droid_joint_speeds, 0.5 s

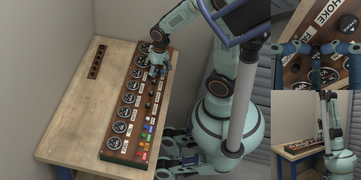R joints 21 -4 140 2 35 -32, 241 -109 70, -3 -4 -100, 99 17 -3, 20, tips 0 -18 132, 16 9 131, -15 9 131. Torso joints 172. Camera 172 896 1084, 11 -65 -75, -97 -22 5

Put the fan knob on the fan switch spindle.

[0.02, -0.23, -0.13, -0.01, 0.36, -0.01, 0.62, 0.000, -0.054, 0.023, 0.073, 0.042, 0.048, -0.073, 0.042, 0.045, 0.000]
